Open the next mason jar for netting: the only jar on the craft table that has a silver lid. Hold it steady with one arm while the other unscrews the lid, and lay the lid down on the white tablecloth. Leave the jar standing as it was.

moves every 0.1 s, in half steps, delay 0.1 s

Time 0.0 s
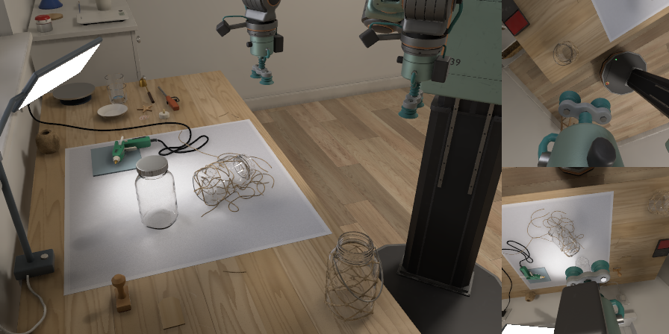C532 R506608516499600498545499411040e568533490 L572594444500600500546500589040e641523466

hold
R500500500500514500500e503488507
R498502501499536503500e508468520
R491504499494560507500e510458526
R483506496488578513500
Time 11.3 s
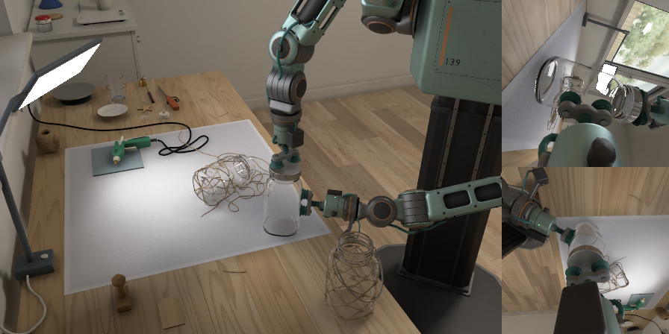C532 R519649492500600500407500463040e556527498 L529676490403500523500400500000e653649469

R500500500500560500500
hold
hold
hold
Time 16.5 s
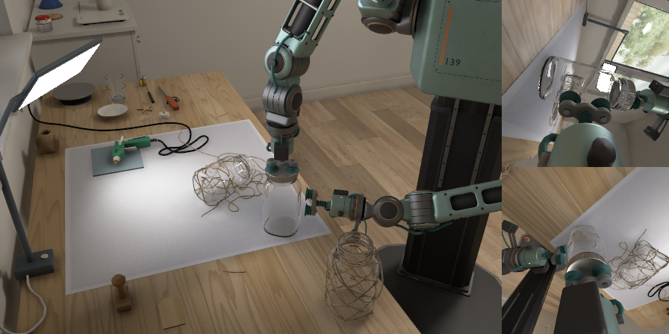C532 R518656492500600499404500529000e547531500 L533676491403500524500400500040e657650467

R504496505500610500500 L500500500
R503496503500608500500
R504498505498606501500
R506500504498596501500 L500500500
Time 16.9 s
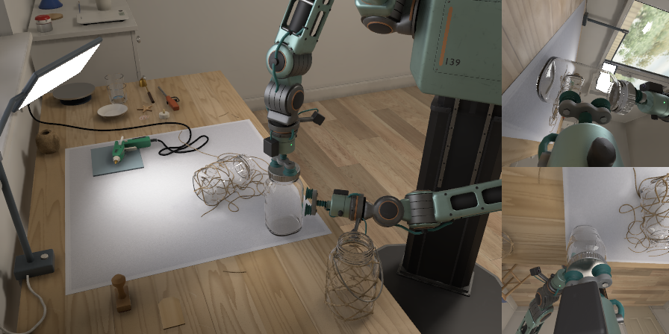C532 R518656493499600499456500590000e543529504 L533676491403500524500400500040e657650467

R503502503500578500500 L494500502
R503506501500558500500 L488500503500500500460
R500510500500530500500 L484500504
R500514500500510500500 L483500505
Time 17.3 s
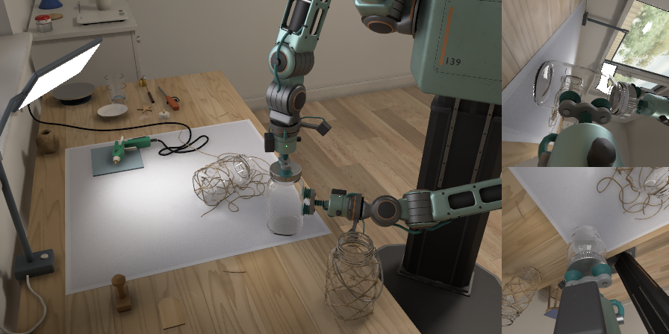C532 R519656493499600500498500600000e541528506 L531676491403500524500400500040e655650468

L484502504
L484502504
L484502504
hold
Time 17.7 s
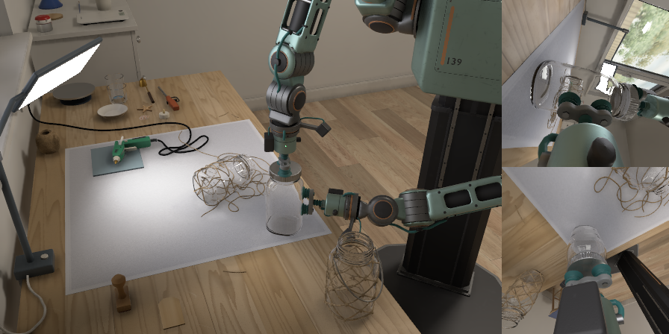C532 R519656493498600500500500600000e540529506 L530676491403499524501400500000e653649469

R500514500
hold
hold
R498520501 L489502504
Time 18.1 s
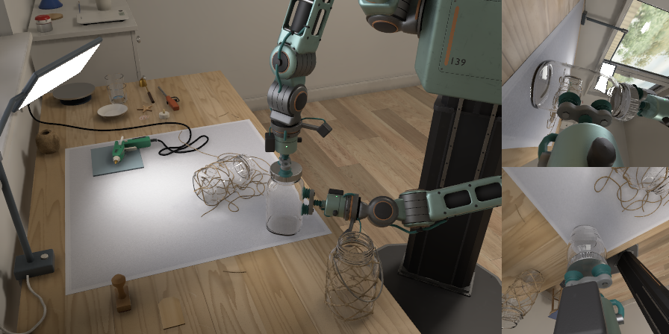C532 R519656493498600500500500600000e539530507 L530676491403499524501400499000e651649471

R500524500 L493502503
R500528500
R500532500
R502532499499496498500 L493502499
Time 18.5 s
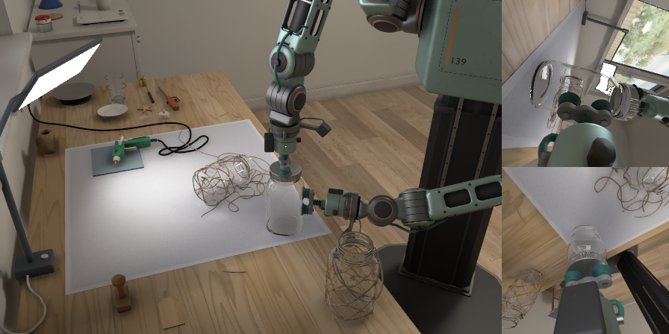C532 R519657493499600500499500600000e538530507 L530676492403500524500400500000e651649470

R502532499500492500500 L491502495
R501532502500490500500 L488502492
R499532503499488498500 L487502488
R500532504499486498500e518512475 L486502486
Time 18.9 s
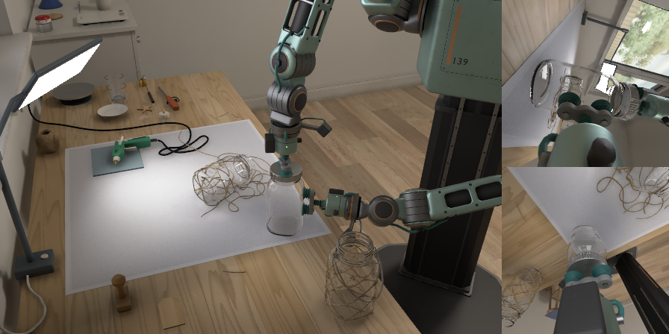C532 R519657493499600500495500600000e538531507 L530676491403499524501400500000e651649471

R499532507500482500500e522510474
R499532509500478500500e521508477
R500532511500478500500
R498532512502482499500 L483502485
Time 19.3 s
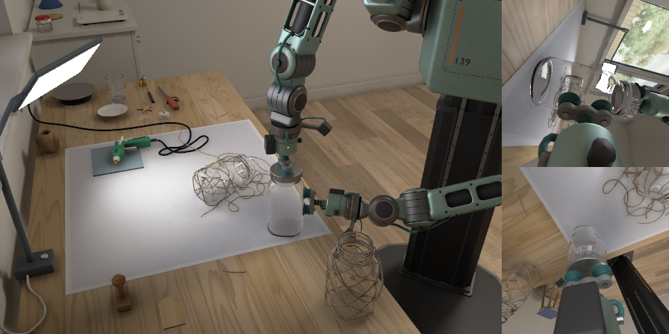C532 R519656492498600499485501599000e538531506 L531676491403500524501400501000e650649471

hold
hold
R499532513
hold
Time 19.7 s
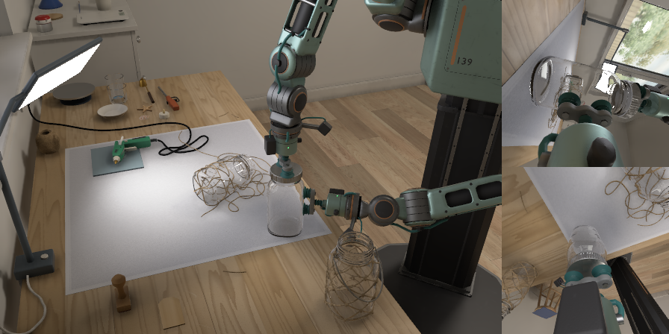C532 R519656492499600499484501599000e537532506 L530676491403500524500400501000e650648472

R499532513502488499500 L484498481502498499500
R500534515502486499500 L482496477504496499500
R500534515500484500500 L481494475504496499500
R500534517500482500500 L483494474504494499500
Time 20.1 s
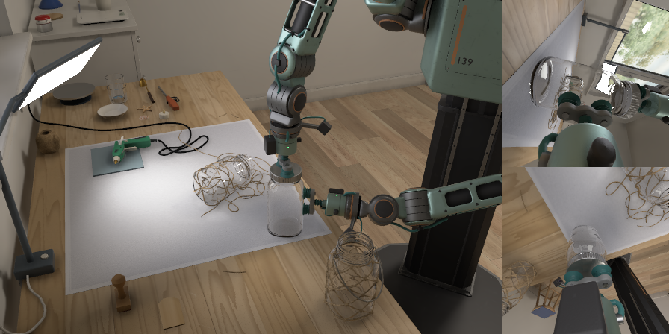C532 R519656492499600499481501598000e537532506 L530676491403500523500400502000e649649472

R502534516502484499500 L483494474
hold
hold
hold
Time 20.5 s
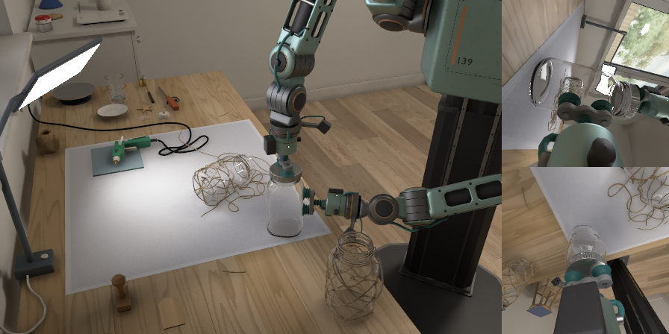C532 R519656492499600498478502597000e537532506 L530676491402500521501400502000e649649473

R499534518504486499500 L483494479506496498500
R497532519504480499500 L480496482504494499500
R497532519504478499500
R496532517504478499500 L479498485502496499500
